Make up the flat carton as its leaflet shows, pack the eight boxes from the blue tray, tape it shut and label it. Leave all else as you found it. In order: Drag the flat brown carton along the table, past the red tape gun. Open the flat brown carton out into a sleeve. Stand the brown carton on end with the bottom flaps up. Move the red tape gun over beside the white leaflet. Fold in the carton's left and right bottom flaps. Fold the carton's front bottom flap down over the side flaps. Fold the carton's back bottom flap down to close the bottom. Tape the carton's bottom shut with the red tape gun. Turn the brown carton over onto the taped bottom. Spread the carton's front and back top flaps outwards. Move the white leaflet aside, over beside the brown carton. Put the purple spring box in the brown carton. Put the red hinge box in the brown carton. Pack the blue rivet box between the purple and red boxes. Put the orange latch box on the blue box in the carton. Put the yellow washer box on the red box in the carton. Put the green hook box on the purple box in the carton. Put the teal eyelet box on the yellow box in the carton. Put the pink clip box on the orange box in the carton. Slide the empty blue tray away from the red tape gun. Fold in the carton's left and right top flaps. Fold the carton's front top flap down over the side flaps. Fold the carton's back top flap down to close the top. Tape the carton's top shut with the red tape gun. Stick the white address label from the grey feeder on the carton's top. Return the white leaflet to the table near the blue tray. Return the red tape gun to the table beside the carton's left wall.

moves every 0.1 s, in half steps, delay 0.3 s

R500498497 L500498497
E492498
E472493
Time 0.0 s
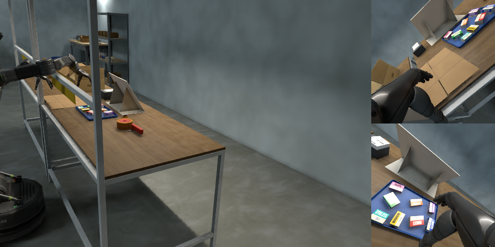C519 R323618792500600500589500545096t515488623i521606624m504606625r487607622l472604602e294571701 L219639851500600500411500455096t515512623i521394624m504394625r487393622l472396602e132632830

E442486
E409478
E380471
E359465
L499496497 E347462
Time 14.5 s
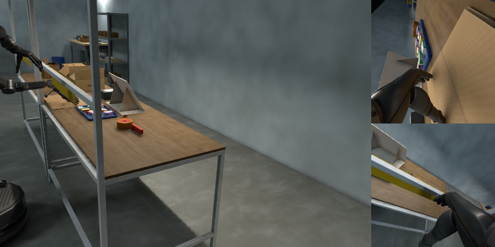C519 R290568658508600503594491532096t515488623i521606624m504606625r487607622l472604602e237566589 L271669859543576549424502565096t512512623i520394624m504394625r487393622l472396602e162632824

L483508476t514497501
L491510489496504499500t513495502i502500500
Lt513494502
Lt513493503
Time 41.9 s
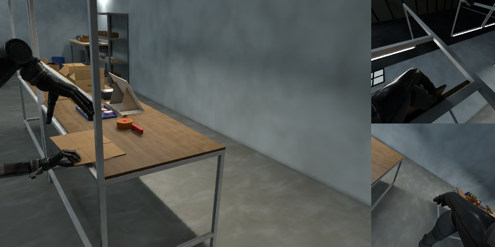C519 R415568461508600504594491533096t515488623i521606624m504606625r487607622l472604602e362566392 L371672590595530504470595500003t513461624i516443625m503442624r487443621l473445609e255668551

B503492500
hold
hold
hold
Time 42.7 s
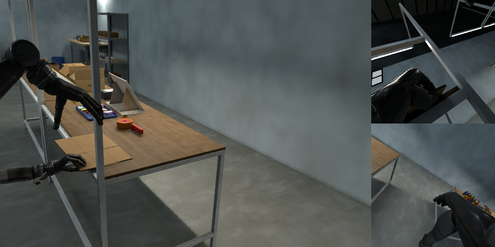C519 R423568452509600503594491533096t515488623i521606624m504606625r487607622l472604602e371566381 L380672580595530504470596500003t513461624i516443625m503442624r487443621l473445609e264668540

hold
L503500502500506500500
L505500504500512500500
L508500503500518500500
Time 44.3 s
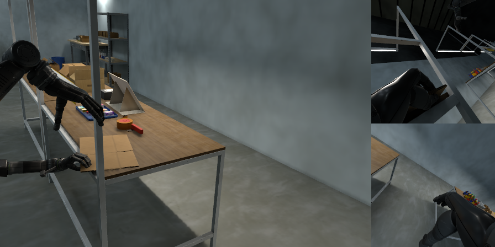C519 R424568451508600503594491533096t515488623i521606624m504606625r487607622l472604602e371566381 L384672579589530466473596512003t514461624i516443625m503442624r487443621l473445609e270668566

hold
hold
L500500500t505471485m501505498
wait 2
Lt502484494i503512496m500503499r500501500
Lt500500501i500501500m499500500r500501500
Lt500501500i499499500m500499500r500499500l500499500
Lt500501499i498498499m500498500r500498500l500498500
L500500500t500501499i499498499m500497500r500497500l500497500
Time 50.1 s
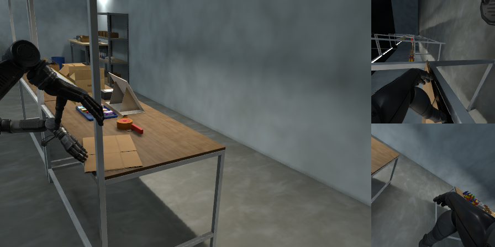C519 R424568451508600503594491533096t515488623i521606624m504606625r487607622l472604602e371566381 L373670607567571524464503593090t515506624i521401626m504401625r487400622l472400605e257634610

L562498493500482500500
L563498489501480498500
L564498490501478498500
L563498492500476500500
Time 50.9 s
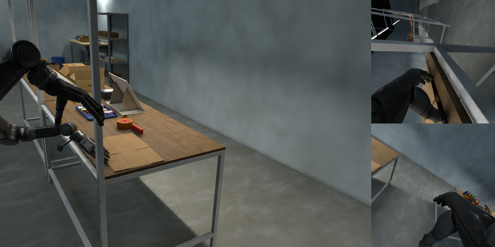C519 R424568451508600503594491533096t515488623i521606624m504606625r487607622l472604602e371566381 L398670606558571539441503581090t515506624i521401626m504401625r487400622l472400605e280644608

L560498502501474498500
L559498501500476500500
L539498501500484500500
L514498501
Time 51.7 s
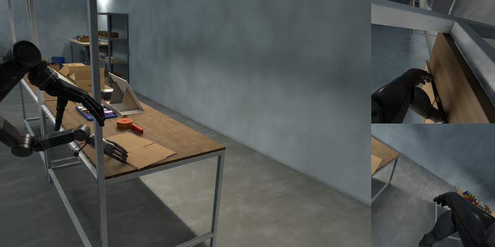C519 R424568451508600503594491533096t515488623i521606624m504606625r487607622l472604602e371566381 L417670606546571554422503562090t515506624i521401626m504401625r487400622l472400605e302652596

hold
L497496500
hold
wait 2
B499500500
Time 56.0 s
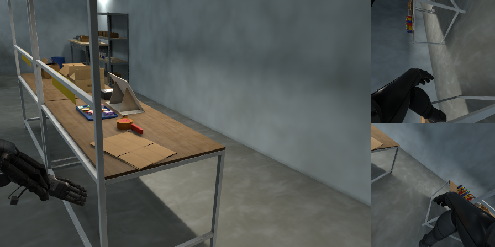C519 R426568354508600505588491547096t515488623i521606624m504606625r487607622l472604602e382566280 L393670507537571560413503550090t515506624i521400626m504401625r487400622l472400605e281652481

B508443513
B507447512
B506452511
B505457510
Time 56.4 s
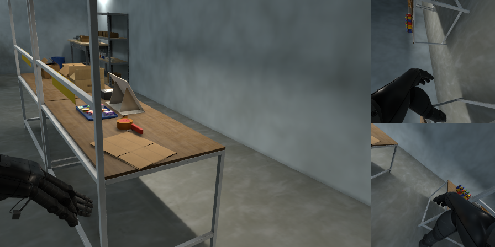C519 R443568339507600505586491551096t515488623i521606624m504606625r487607622l472604602e402566262 L404670489534571562411503546090t515506624i521400626m504401625r487400622l472400605e292652459

B505461509
B505466508
B504472507
B503478505
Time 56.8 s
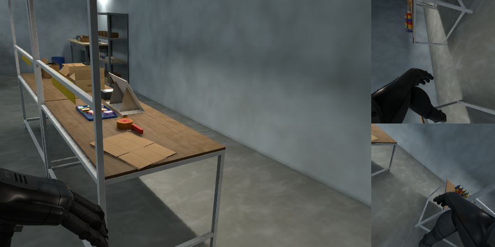C519 R456568327507600505584491553096t515488623i521606624m504606625r487607622l472604602e419566248 L412670476532571563410503543090t515506624i521400626m504401625r487400622l472400605e302652441

B502484503
B501491502
hold
hold
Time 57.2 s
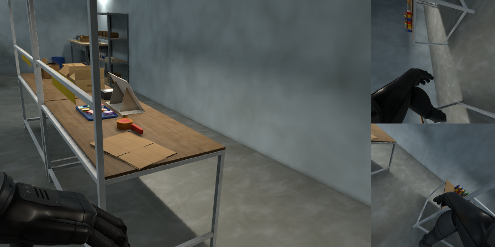C519 R463568321507600505583491555096t515488623i521606624m504606625r487607622l472604602e429566241 L417670469531571563409503541090t515506624i521400626m504401625r487400622l472400605e308652431

hold
hold
hold
R499496498 L499496498
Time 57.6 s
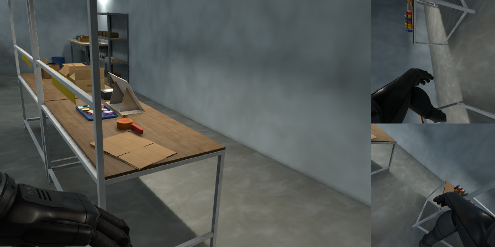C519 R464568320507600505583491555096t515488623i521606624m504606625r487607622l472604602e431566239 L417670469531571563409503541090t515506624i521400626m504401625r487400622l472400605e309652429

R497488500e504498505 L498488501e495484507
R493472501e508492509 L497474503e491462515
R494458499e509480511 L498456501e490442516
R494448499e507470512 L497446500e491434515
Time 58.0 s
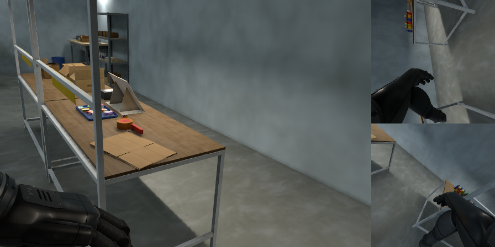C519 R464568320507600505583491555096t515488623i521606624m504606625r487607622l472604602e430566239 L417670468531571563409503541090t515506624i521400626m504401625r487400622l472400605e309652429

R496440498e507464515 L497438500e493432513
R497444500e504462512 L497446500e493436511
R498452501e501462507 L500454500e494442505
R498456501e501464504 L500458500e497446503
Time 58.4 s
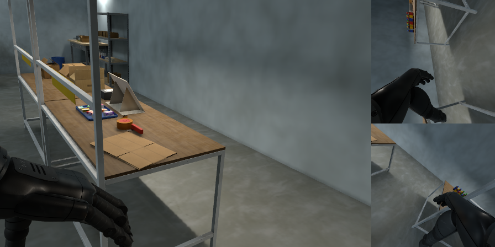C519 R463559320507600506583491555096t515488623i521606624m504606625r487607622l472604602e432562241 L417661469531571563409503541090t515506624i521400626m504401625r487400622l472400605e308643432

R500454500e501464504 L498456501e497446503
R498456501e501464504 L497458500e494448502
R498458501e501464504 L497458500e495446504
R498456501e501464504 L499456498e497446503
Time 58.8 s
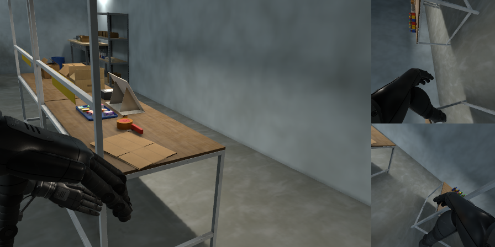C519 R463549320507600505583491555096t515488623i521606624m504606625r487607622l472604602e433554243 L417651469531571563409503541090t515506624i521400626m504401625r487400622l472400605e307630434

R500456500e502464506 L498454501e498446504
R500456500e502464506 L500456500e498446504
R498460501e504466505 L497460500e497446505
R498466501e503470503 L497468500e495448504
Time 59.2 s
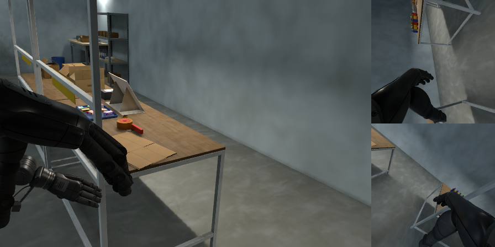C519 R464541320507600505583491555096t515488623i521606624m504606625r487607622l472604602e433547245 L417643469531571563409503541090t515506624i521400626m504401625r487400622l472400605e306620434

R497476500 L497478500e495462504
R497490500 Le498482504
hold
hold
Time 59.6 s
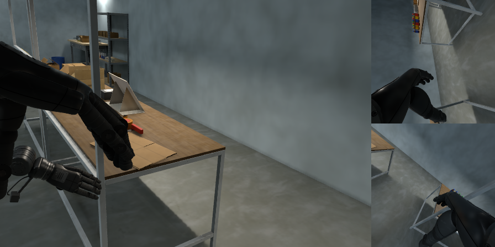C519 R464534320507600505583491555096t515488623i521606624m504606625r487607622l472604602e434540246 L417635469531571563409503541090t515506624i521400626m504401625r487400622l472400605e306609435

hold
hold
E498500
E484502
E460505
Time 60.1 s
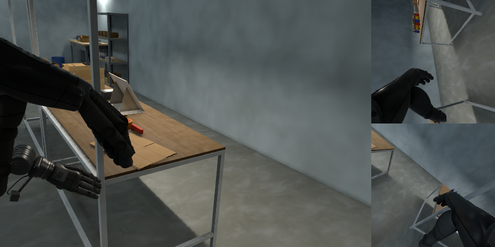C519 R464533320507600505583491555096t515488623i521606624m504606625r487607622l472604602e434539246 L417635469531571563409503541090t515506624i521400626m504401625r487400622l472400605e305607436

E438508
E434508
E451506
hold
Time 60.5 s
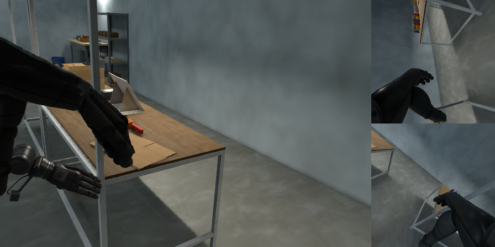C519 R464533320507600505583491555096t515488623i521606624m504606625r487607622l472604602e434539246 L417635469531571563409503541090t515506624i521400626m504401625r487400622l472400605e305606436

hold
hold
hold
hold
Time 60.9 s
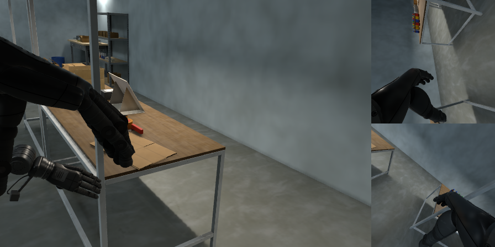C519 R464533320507600505583491555096t515488623i521606624m504606625r487607622l472604602e434539246 L417635469531571563409503541090t515506624i521400626m504401625r487400622l472400605e305606436

hold
R501508524514496504500t500502501i500498501m500498500r500498500l500499501 L498492499488490499500t500497500i500502500m500502500r500502500l500498499
R506518549529494507500t500507501i500493501m500492500r500492500l500495503 L498484499478480500500t500492500i500507500m500508500r500508500l500502501
R508524563537492510500t500511501i500489501m500488500r500488500l500492504 L499480497471474500500t500494500i500506500m500501500r500505500l500505503
R507524565538490511500t500513500i500487500m500488500r500488500l501492504 L499480497471474500500t500490501i500504501m500502500r500505500l500507503
R507524565538490511500t500506500i500495500m500499500r500495500 L499480497471474500500t500498500i500501500m500502500l500498499
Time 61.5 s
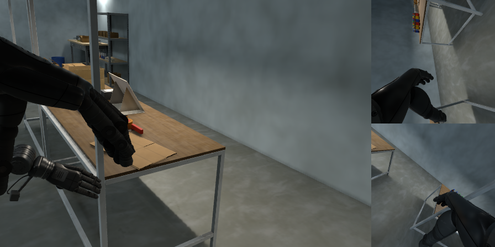C519 R464534322506599508582490556096t515488623i521605624m504606625r487606622l472604602e434540246 L417635469530572562408504539089t515505624i521401626m504401625r487401622l472400604e306607436

R506524564538492511500t500512501i500495501m500497500r500494500l500494502 L497480501472474498500t500497500i500503500m500505500r500505500l500499500
R506524564538492511500t500504500i500498500r500498500l500499500 L498482499471474500500i500501499m500505500l500502501
R506524567538492511500t500502500i500496500m500495500r500496500l500497501 L497482501471474500500i500502500m500504500l500504502
R507526565537492510500m500495500 L497482501473474501500t500496500m500501500l500504502
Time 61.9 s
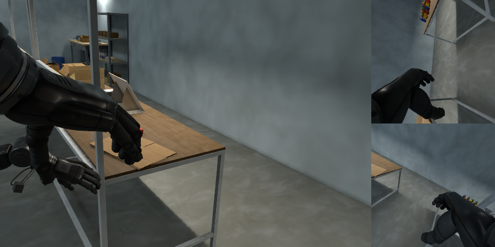C519 R466539336497594533580482557076t515502624i521592625m504594625r488593622l472596607e434546245 L417632468519584551403510521074t515496625i521407626m504405625r487407622l473407608e310607434

R506526567537492513500t500513500i500495500m500496500 L497482501473474501500t501482499i500509500m500504499l500502501
R506526567538492511500t500499500i500500499m500498500 L497482501471474500500t500499500i501500500m500501500
R506526567538492511500t500498500i500501500l500499501 L497480498472474498500t500505500i501500500
R506528567537492510500 L496484499471474500500t499510500i500497500
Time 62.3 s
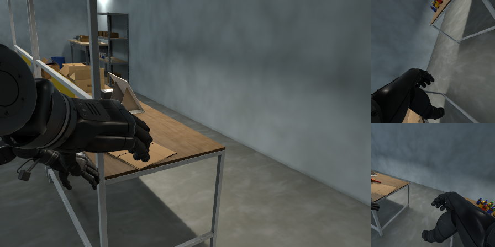C519 R467544350488582556578473556069t515506624i521588626m504591625r488589622l472592608e435554246 L417629467511593536401512500070t515495625i521410626m504410625r487411622l473408608e315607433

R508528568538490511500 L496482499471474500500
R508528568538492511500 L497482501471474500500
R506526564535492512500t500499500l500502499 L497484501474476499500
R502514540523496506500 L497490501483484501500
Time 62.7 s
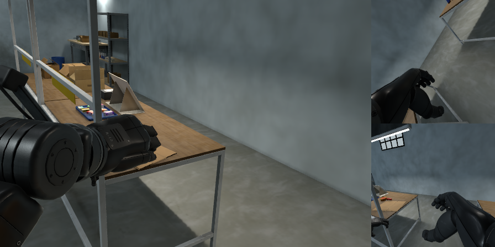C519 R469549365478564574578466553067t515507625i521588626m504589625r488589622l473590609e436563250 L416626467507598519403510480067t515493625i521412626m504411625r487411622l473409609e319607433

R499504516
Rl499503499 L497496498
R495498497500500500500
hold
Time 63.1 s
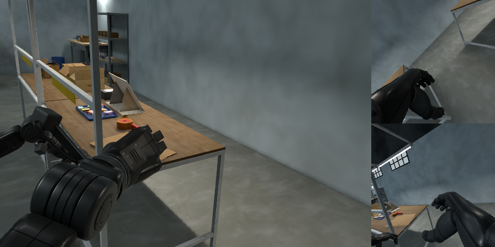C519 R470554377470544584577460549068t515506625i521588626m504589625r488589622l473588610e437573258 L416624466505600502407505464068t515495624i521411626m504411625r487411622l473409609e323605432

hold
R499498502
R496494502503498507500
R492488502509498516500
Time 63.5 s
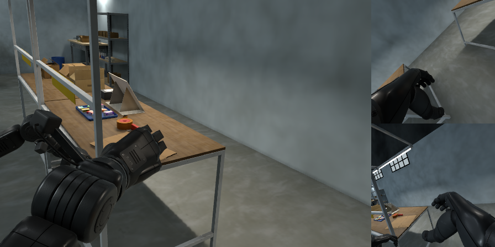C519 R470553377470543585577459548068t515506625i521588626m504589625r488589622l473588610e437573258 L416623466505600502407505463068t515495624i521411626m504411625r487411622l473409609e323605432

R489480502516498527500
R489470502523496542500
R492462502528494555500
R496458499533494565500
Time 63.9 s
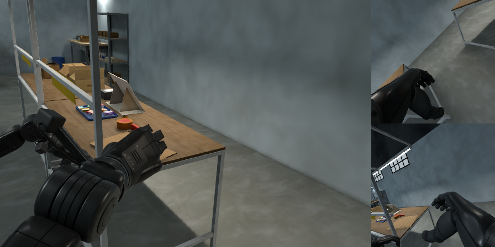C519 R470553378467540586579462548068t515506625i521588626m504589625r488589622l473588609e437573258 L416624466505600502407505463068t515495624i521411626m504411625r487411622l473409609e323605432

R501452496539492579500e496520509
R509448489544490589500e494522508
R522448481547488599500e493526510
R537454474552486607500e492530512
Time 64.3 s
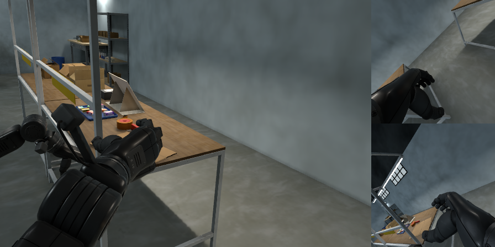C519 R468545378456510589587483546068t515506625i521588626m504589625r488589622l473588609e437577260 L416624466505600502407505463068t515495624i521411626m504411625r487411622l473409609e323605432

R551462467557482617500e491532511
R565476460559480624500
R579492454561478628500
R585514451565476630500
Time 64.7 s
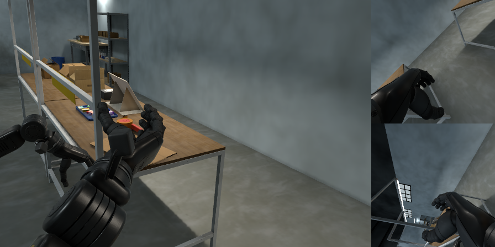C519 R473533374462452579580526554068t515505625i521588626m504589625r488589622l473588609e435582261 L416624466505600502407505463068t515495624i521411626m504411625r487411622l473409609e323605432

R590538452568474632500
R588564455570472636500
R580584460571472634500
R567600465574474631500
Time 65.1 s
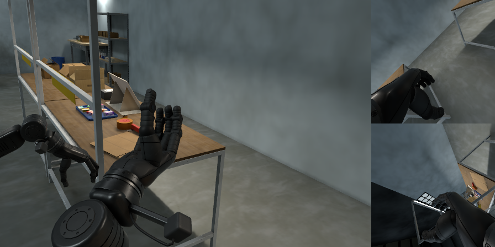C519 R490530365516413546534549580068t515505625i521588626m504589625r488589622l473588609e433588263 L416624466505600502407505463068t515495624i521411626m504411625r487411622l473409609e323605432

R552610472571476627500
R537616481572478623500
R519614489569482616500
R505612496567484612500
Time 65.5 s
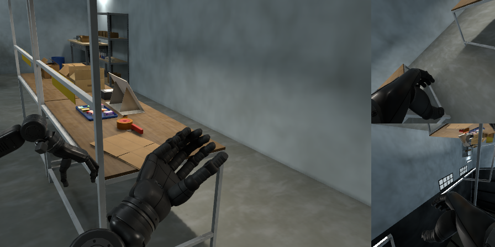C519 R510547355582446518485509598068t515505625i521588626m504589625r488589622l473588609e429595264 L416624466505600502407505463068t515495624i521411626m504411625r487411622l473409609e323605432

R493600500562486602500
R483588503556488593500
R478576504552490585500
R477562506545492573500
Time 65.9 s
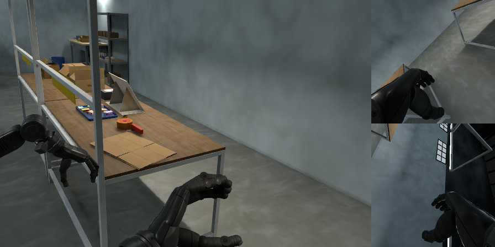C519 R516574353596516521489449585068t515505625i521588626m504589625r488589622l473588609e425602265 L416624466505600502407505463068t515495624i521411626m504411625r487411622l473409609e323605432

R477548506537494560500
R479536506530496549500
R482524505523498537500
R486516503515498524500
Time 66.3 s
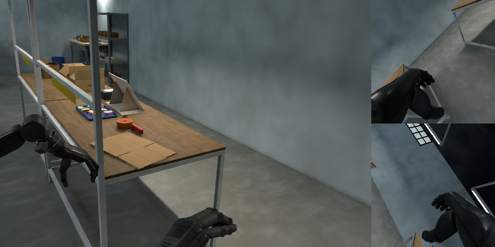C519 R511592354571556542523425561068t515505625i521588626m504589625r488589622l473588609e421606265 L416624466505600502407505463068t515495624i521411626m504411625r487411622l473409609e323605432

R493506500507500512500
R496500499
hold
hold
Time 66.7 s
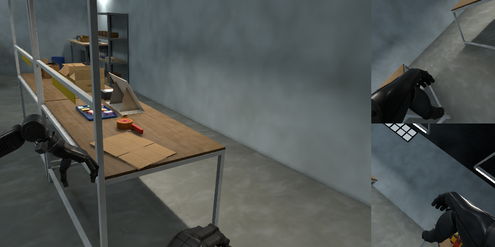C519 R507598356553565554544424549068t515505625i521588626m504589625r488589622l473588609e419609266 L416624466505600502407505463068t515495624i521411626m504411625r487411622l473409609e323605432

hold
hold
hold
R497494498
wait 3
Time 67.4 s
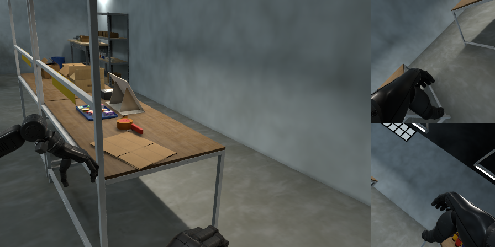C519 R507599356552566554545425548068t515505625i521588626m504589625r488589622l473588609e419609266 L416624466505600502407505463068t515495624i521411626m504411625r487411622l473409609e323605432

hold
B502500500
B505500500
B508500500
B510500500
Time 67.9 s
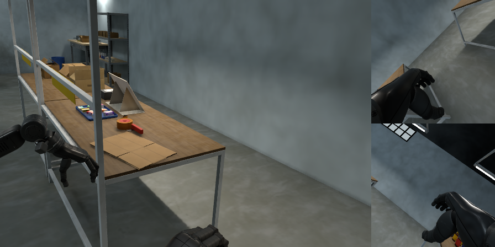C519 R507598356552566554545425548068t515505625i521588626m504589625r488589622l473588609e419609266 L416624466505600502407505463068t515495624i521411626m504411625r487411622l473409609e323605432

R499498502 B512500500
B515500500
B518500500
B520500500
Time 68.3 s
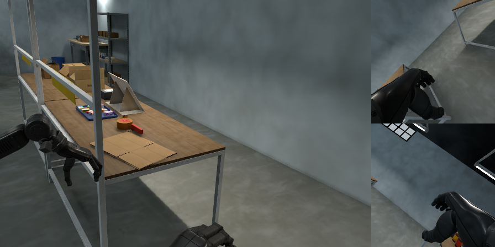C519 R510598358552566554545425548068t515505625i521588626m504589625r488589622l473588609e421609267 L419624468505600502407505463068t515495624i521411626m504411625r487411622l473409609e325605434

B523501500
B525501500
B527500500
B529500500
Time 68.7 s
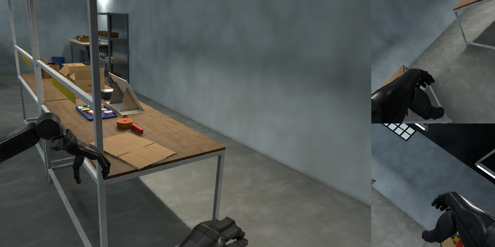C519 R516598362552566554545425548068t515505625i521588626m504589625r488589622l473588609e427609272 L425623472505600502407505463068t515495624i521411626m504411625r487411622l473409609e332605438

B532500499
B535500499
B537500500
B538501500
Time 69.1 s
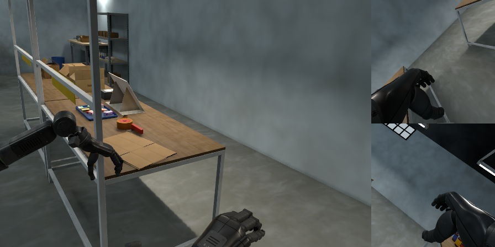C519 R526598369552566554545425548068t515505625i521588626m504589625r488589622l473588609e437609278 L435624479505600502407505463068t515495624i521411626m504411625r487411622l473409609e341605445

B541501500
B543500500
B545500500
B546500499
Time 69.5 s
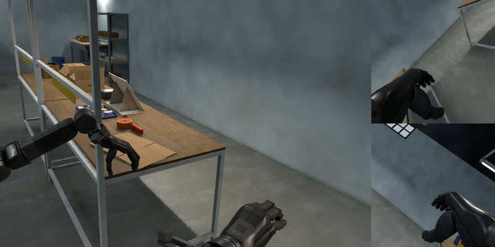C519 R540598378552566554545425548068t515505625i521588626m504589625r488589622l473588609e450609287 L449624488505600502407505463068t515495624i521411626m504411625r487411622l473409609e354605453

B548500499
B551500500
B552501500
B553501500
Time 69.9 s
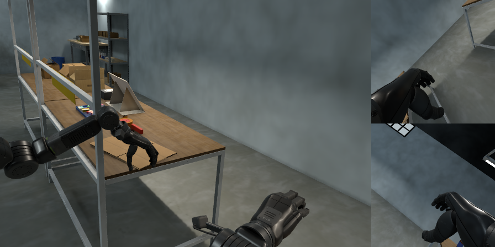C519 R556598389552566554545425548068t515505625i521588626m504589625r488589622l473588609e466609297 L465624499505600502407505463068t515495624i521411626m504411625r487411622l473409609e370605464

B555500500
B556500500
B558501499
B559501499
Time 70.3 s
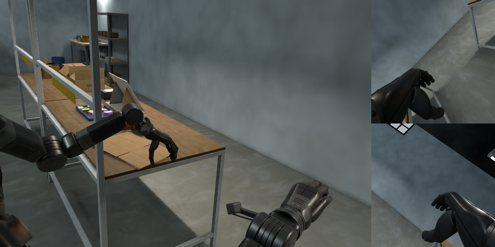C519 R575598401552566554545425548068t515505625i521588626m504589625r488589622l473588609e484609310 L484624512505600502407505463068t515495624i521411626m504411625r487411622l473409609e389605477

B561500500
B562500500
B563500500
B563501499
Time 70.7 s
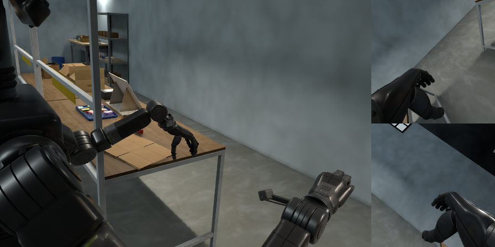C519 R595598415552566554545425548068t515505625i521588626m504589625r488589622l473588609e504609324 L505623525505600502407505464068t515495624i521411626m504411625r487411622l473409609e409605491

B564501499
B565501499
B566500500
B565500500
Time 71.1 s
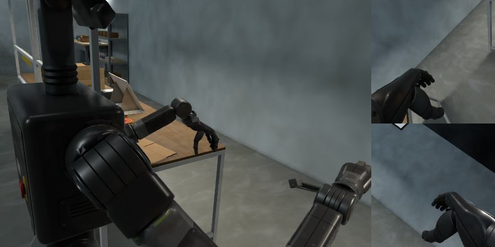C519 R618598430552566554545425548068t515505625i521588626m504589625r488589622l473588609e527609339 L528624540505600502407505464068t515495624i521411626m504411625r487411622l473409609e432605506

B567500500
B567501500
B568501500
B568500499
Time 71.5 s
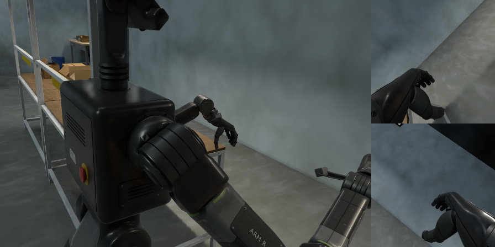C519 R642598446553566554545425548068t515505625i521588626m504589625r488589622l473588609e550609354 L551624556505600502407505464068t515495624i521411626m504411625r487411622l473409609e455605521

B568500499
B567501500
B567501500
B567500499
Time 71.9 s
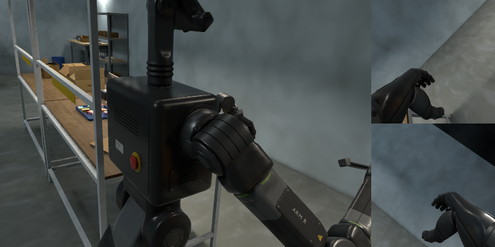C519 R666598462553566554545425548068t515505625i521588626m504589625r488589622l473588609e574609370 L576624572505600502407505464068t515495624i521411626m504411625r487411622l473409609e480605537

B566500499
B565501500
B565501500
B565500500
